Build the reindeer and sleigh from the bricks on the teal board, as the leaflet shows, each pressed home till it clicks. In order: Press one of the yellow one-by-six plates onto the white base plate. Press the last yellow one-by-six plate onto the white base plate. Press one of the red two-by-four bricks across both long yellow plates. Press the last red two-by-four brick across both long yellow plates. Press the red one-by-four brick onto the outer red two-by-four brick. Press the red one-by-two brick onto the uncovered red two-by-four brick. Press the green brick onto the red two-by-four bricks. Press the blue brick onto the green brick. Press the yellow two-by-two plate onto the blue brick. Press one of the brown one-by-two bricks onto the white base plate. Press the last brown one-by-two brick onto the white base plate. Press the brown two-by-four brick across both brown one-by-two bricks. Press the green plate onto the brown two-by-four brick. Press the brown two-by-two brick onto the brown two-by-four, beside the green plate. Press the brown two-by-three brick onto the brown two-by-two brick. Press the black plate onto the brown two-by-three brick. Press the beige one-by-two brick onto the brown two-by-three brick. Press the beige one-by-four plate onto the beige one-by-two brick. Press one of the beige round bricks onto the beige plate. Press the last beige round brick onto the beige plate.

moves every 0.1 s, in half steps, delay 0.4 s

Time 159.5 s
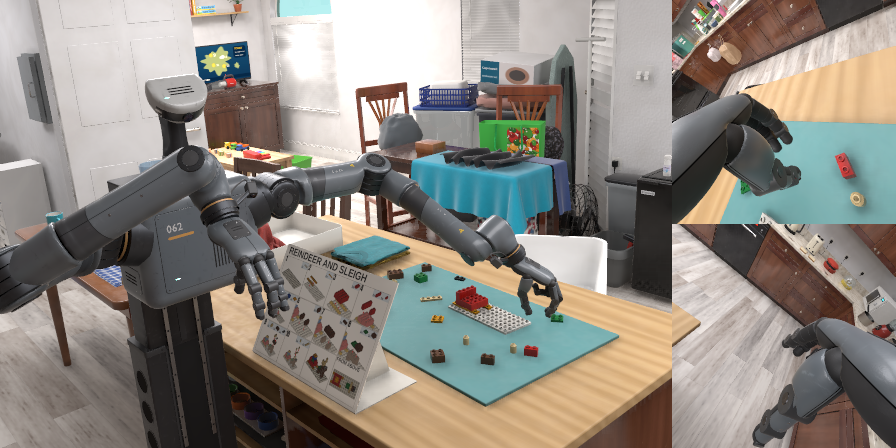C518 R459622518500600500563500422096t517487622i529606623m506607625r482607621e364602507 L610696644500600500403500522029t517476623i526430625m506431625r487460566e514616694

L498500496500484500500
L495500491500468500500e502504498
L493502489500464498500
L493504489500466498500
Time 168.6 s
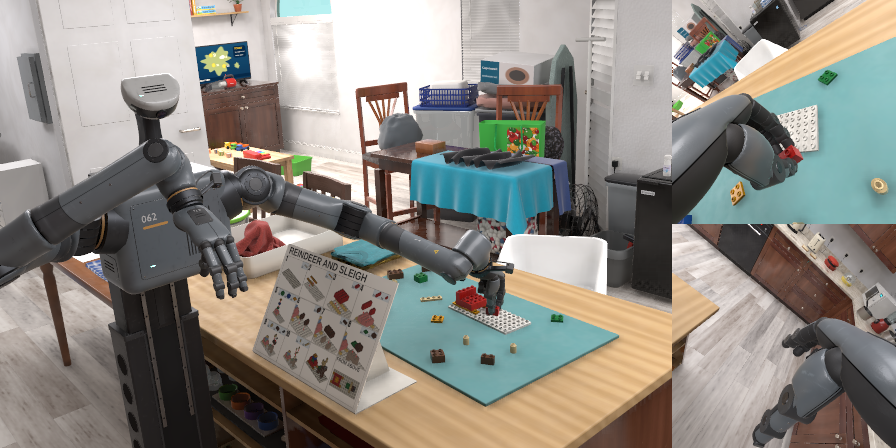C518 R440622542500600501563500422096t517487622i529606623m506607625r482607621e345602531 L586698660500600500446500416010t517467623i525440624m506441624r486457557e499644697

L498496524500536500500
L499496526500536500500
L499498526498536500500
L499498526498536500500t502474490
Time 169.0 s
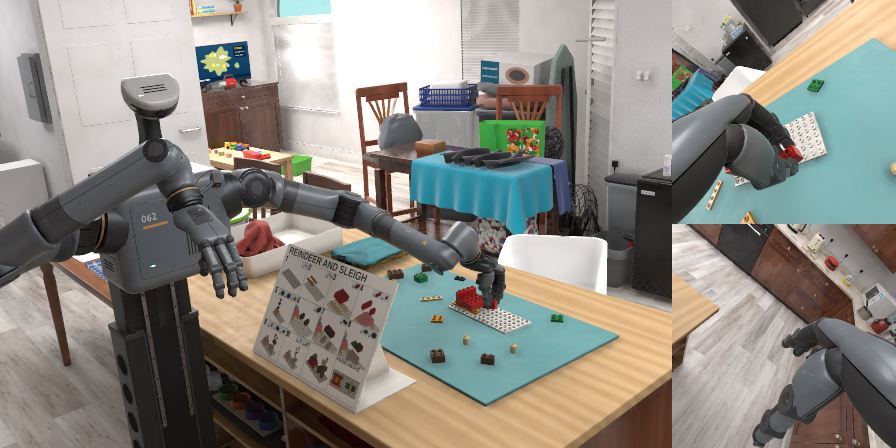C518 R440622542500600501563500422096t517487622i529606623m506607625r482607621e345602531 L585697666500600500425500434009t518467623i525440624m506442624r486457556e495639709

L497500526500534500500
L498500524500536500500e483466534
L499500526500536500500
L499500526500536500500
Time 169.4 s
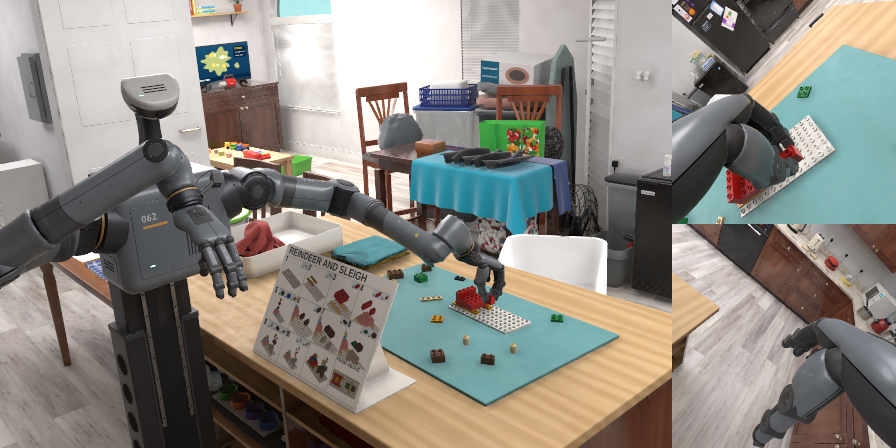C518 R440622542500600501563500422096t517487622i529606623m506607625r482607621e345602531 L585696671500600500411500455009t518467623i525440624m506442624r486457556e492635717

L497502526498536500500
L498502524498536500500
L500502524500534500500
L499502526500534500500
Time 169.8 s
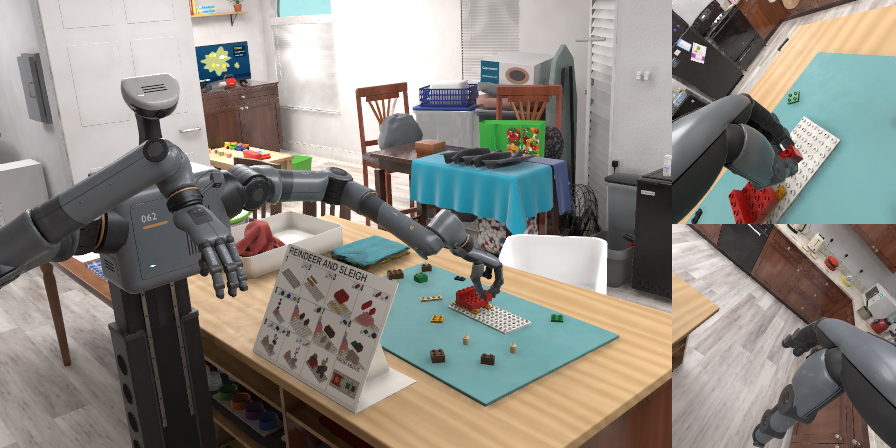C518 R440622542500600501563500422096t517487622i529606623m506607625r482607621e345602531 L585696677500600501401500484010t517467623i525440624m506441624r486457556e487627726

L497502526500536500500
L497504526500536500500
L500504524500536500500
L500504524500536500500
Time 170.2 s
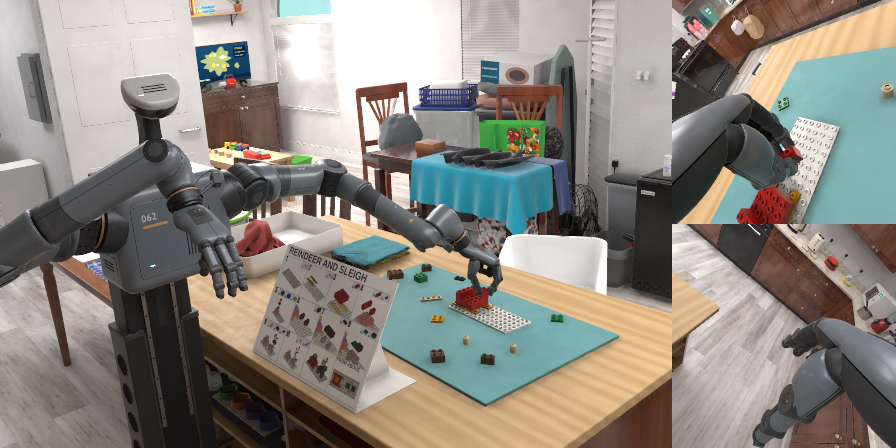C518 R440622543500600500563500422096t517487622i529606623m506607625r482607621e345602531 L584697682500600500400500509010t517467623i525440624m506441624r486457556e485624729

L499506526500536500500
L497506526502536500500
L498508524502536502500
L498510524500536502500
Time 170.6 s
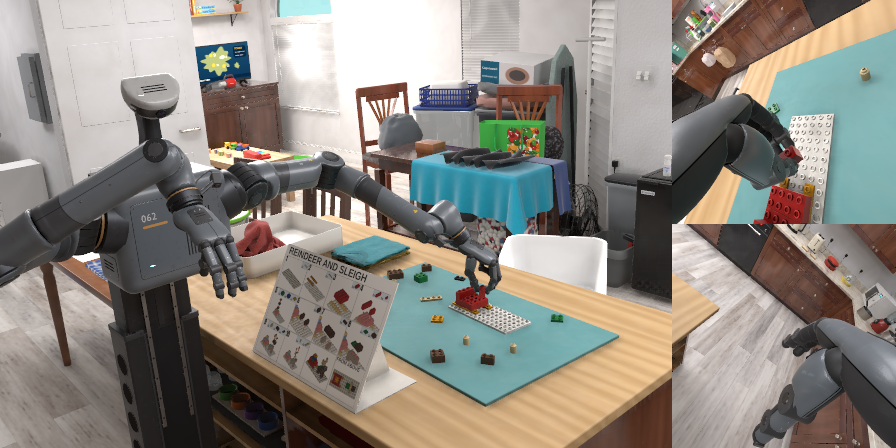C518 R440622542500600500563500422096t517487622i529606623m506607625r482607621e345602531 L584698688500600500408500539010t517467623i525440624m506441624r486457556e484618730

L498510524500538500500
L496514524500538500500
L496518520500534500500
L499520514502528500500
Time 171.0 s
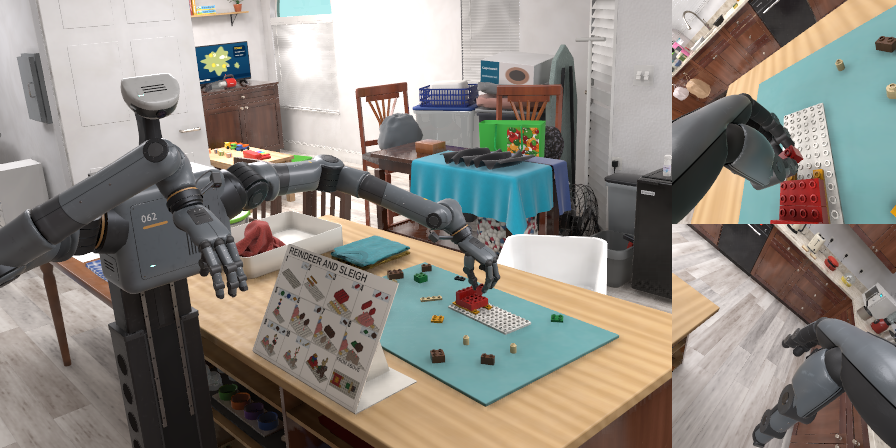C518 R440622542500600500563500422096t517487622i529606623m506607625r482607621e345602531 L584699693500600500422500562010t517467623i525440624m506441624r486457556e484625730

L499520508502520500500
hold
hold
L500498500
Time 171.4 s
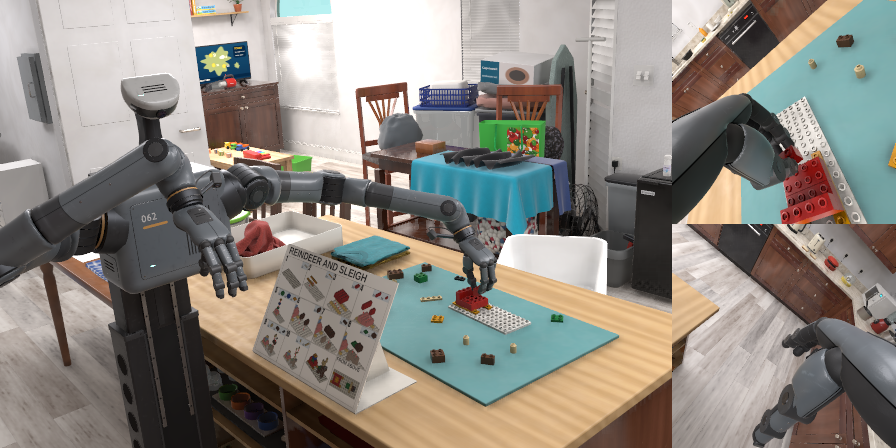C518 R440622543500600500563500422096t517487622i529606623m506607625r482607621e345602531 L583703698501600500441501581010t517467623i525440624m506441624r486457556e486633725

hold
L500500500500502500500
L498504502500510500500
L496506502500516502500
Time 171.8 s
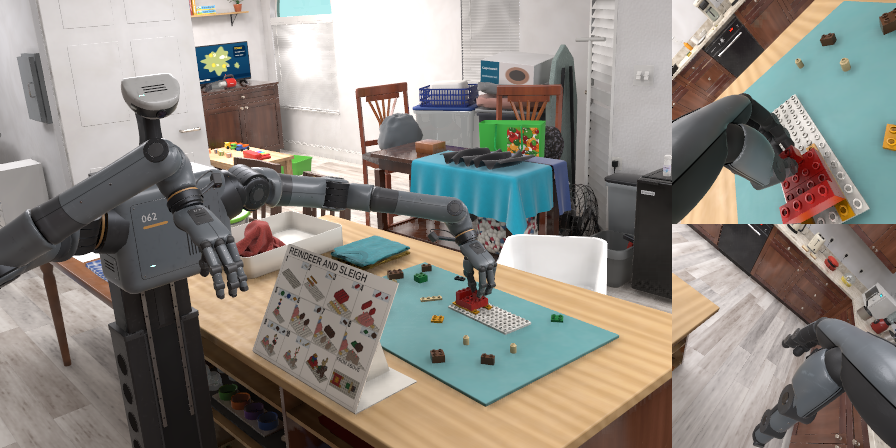C518 R440622542500600500563500422096t517487622i529606623m506607625r482607621e345602531 L583705699500600500446500584010t517467623i525440624m506441624r486457556e487634723

L498506502500512502500
L500502500500504500500
hold
L498500502
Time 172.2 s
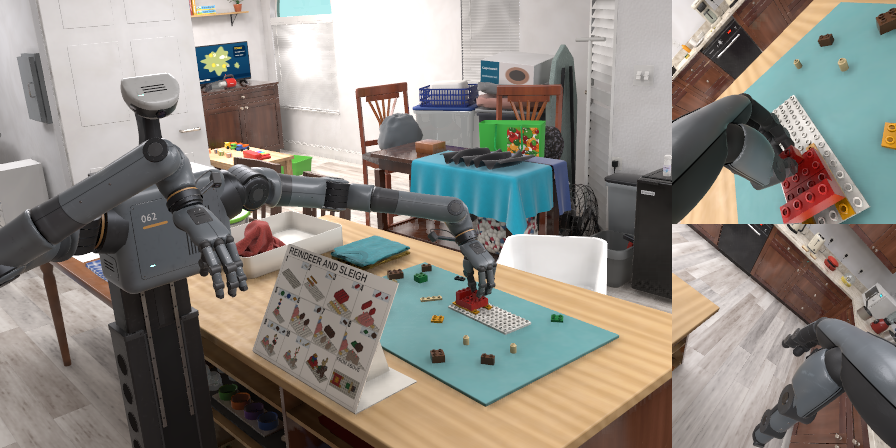C518 R440622542500600500563500422096t517487622i529606623m506607625r482607621e345602531 L583705699500600500451500587010t517467623i525440624m506441624r486457556e489635721

hold
L500500500
hold
L500502498
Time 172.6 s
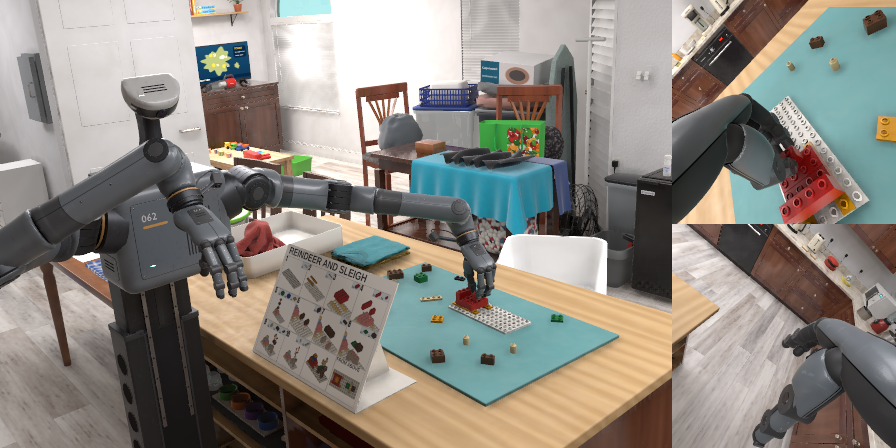C518 R440622542500600500563500422096t517487622i529606623m506607625r482607621e345602531 L583706699500600500454500589010t517467623i525440624m506441624r486457556e489636721

L500502500
L500504500
L500506500
L500510500
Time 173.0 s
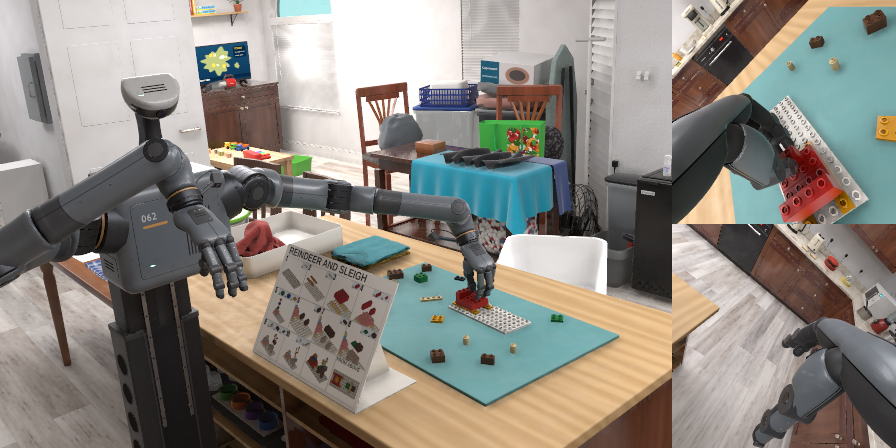C518 R440622542500600500563500422096t517487622i529606623m506607625r482607621e345602531 L583706699500600500454500589010t517467623i525440624m506441624r486457556e489636720

L500512500
L500514500
L500516500
hold
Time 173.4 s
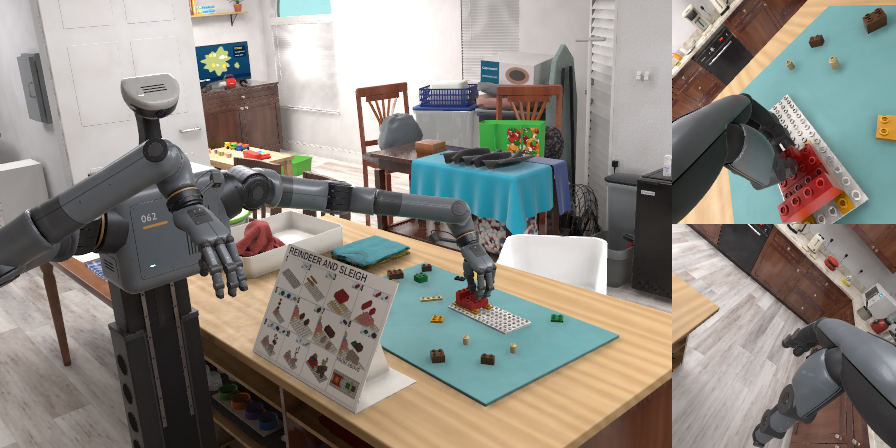C518 R439622542500600500563500422096t517487622i529606623m506607625r482607621e345602531 L583707699500600500454500589009t517467623i525440624m506442624r486457556e489637720

hold
L500506500
L500502500
L500502500
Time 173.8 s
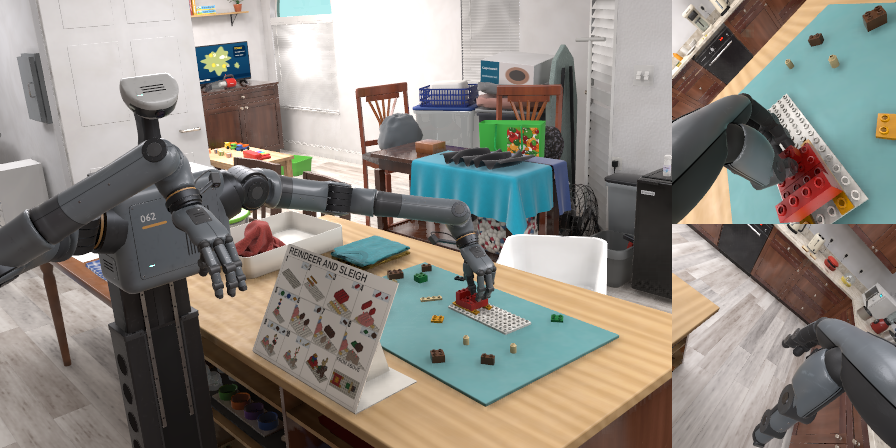C518 R439622542500600500563500422096t517487622i529606623m506607625r482607621e345602531 L583708699501600500454500589009t517467623i525440624m506442624r486457556e490637719

hold
hold
L500500500t502481493i499509497m500509496
Lt500494498i500503499m500503499
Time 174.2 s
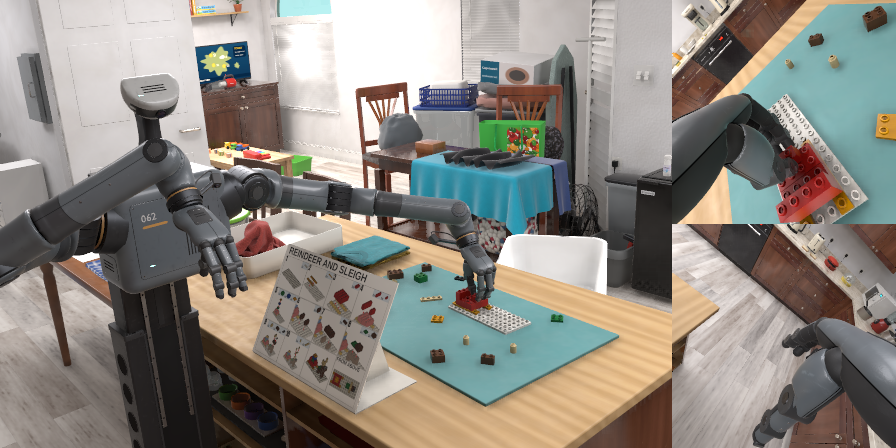C518 R439622543500600500563500422096t517487622i529606623m506607625r482607621e345602531 L583708699500600500454500589009t517467623i525440624m506442624r486457556e489637720

Lt500501500i500499500m500499500
L500496500t500501500i500499500
L500480500t500501500i500498500m500498500
L500462502500498500500t500502500i500498500m500498500
L493454513500488500500t500505500i501494500m500493500r500501502e484462537
L485458529500478500500t500510500i501488500m500488500r500502506
L478472540500470500500t500513500i501486500m500485500r500503507
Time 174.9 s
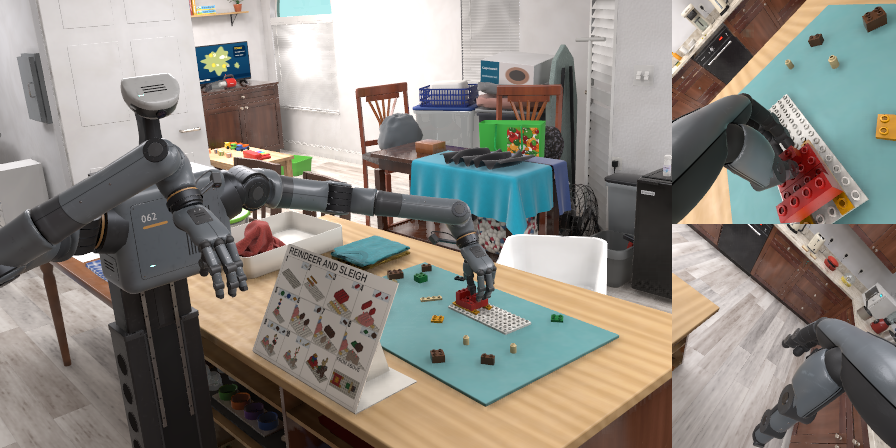C518 R440622542500600500563500422096t517487622i529606623m506607625r482607621e344602531 L583707699500600500454500589014t517470624i525438624m506440624r486457556e489636720

L473486548498464500500i501491500r500501506
L475494552498462500500t500505500r500500504
L475498552500464500500i500499500r500500503
L473500552500464500500
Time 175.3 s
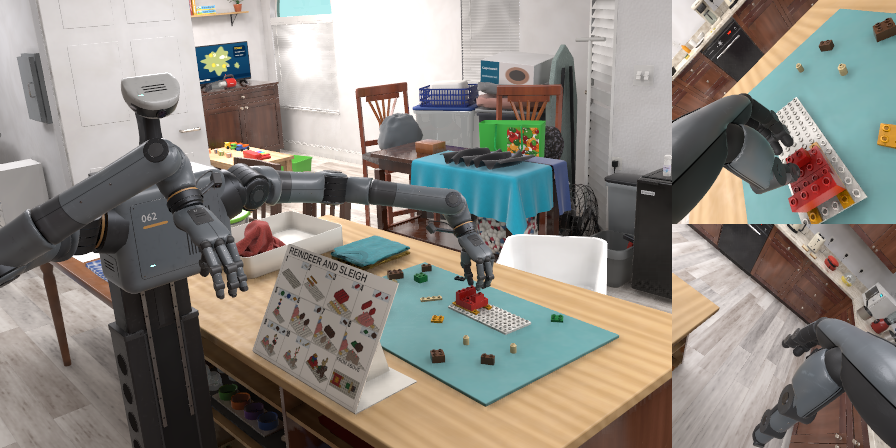C518 R440622542500600501563500422096t517487622i529606623m506607625r482607621e344602531 L581698703500600501444499583031t517477624i526429624m506430624r487459560e483627730

L473502552500462500500
L473504552500462500500e457486528
L473506552500464500500e447510527
L473506552500464500500e450524523
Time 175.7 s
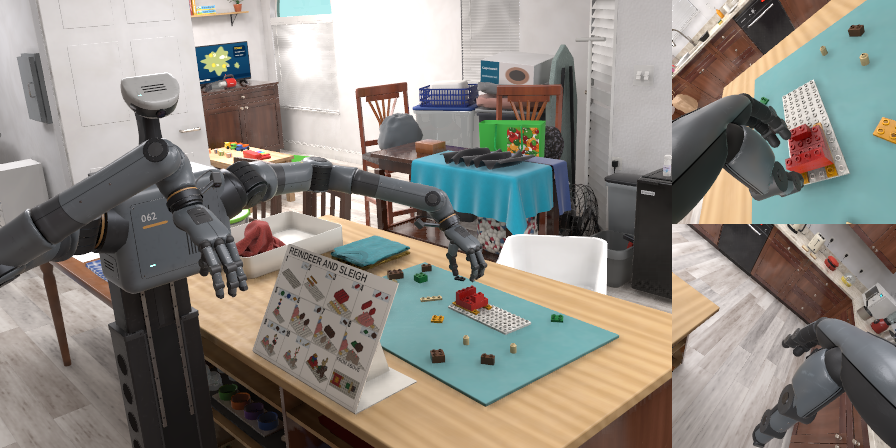C518 R440622543500600500563500422096t517487622i529606623m506607625r482607621e345602531 L576697713500600500425500566045t517484624i526423624m506422624r487460565e475622738

L473506552500462500500e448532519
L473508552500462500500e444540515
L471508551500462500500e447552509
L473508550502462500500e448560501
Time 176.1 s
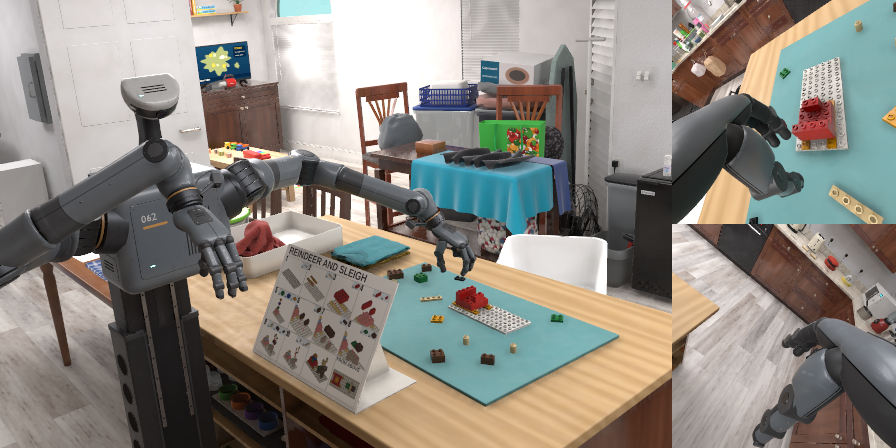C518 R440622542500600501563500422096t517487622i529606623m506607625r482607621e345602531 L570698724500600500409500542045t517484624i526423624m506422624r487460566e465620744

L473510550502462500500e455568492
L473512552500462500500e459562488
L473514552500464500500e467542491
L473514550502464500500e475526494
